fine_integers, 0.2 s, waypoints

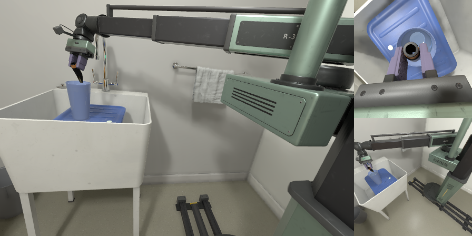R 467 738 487, -37 15 -92, 38 93 0, 25. Base. Camera -311 470 563, 91 -23 -34, -20 -97 13
46733,73804,48694,-5293,-26862,-1077,2492,0,0,0

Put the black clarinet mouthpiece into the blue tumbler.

46719,73815,43823,-5253,-26945,-1123,2071,-11,-1,0
